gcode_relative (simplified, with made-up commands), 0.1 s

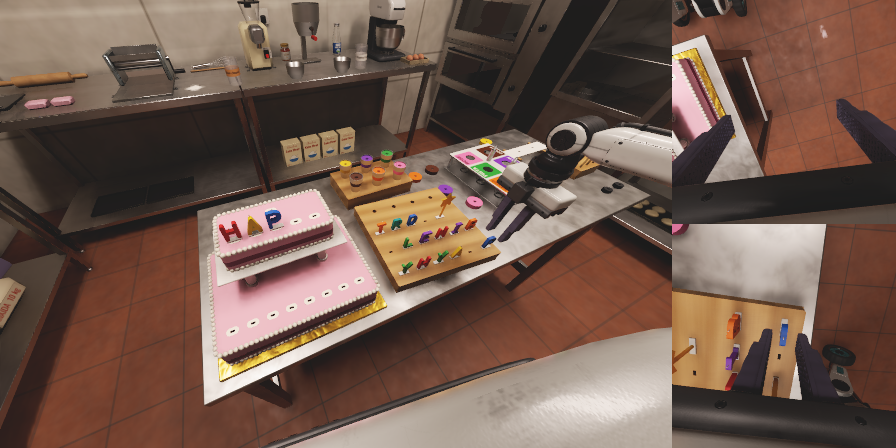R 408 -526 104, 0 0 -100, -100 -6 0, 30. L 392 411 320, 0 1 -100, 0 100 1, 128. Base. Head -15 48. Camera 146 -20 559, 65 -17 -74, -26 -97 0

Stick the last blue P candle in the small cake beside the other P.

T1 G91 G1 X0.2 Y0.6 Z-1.0
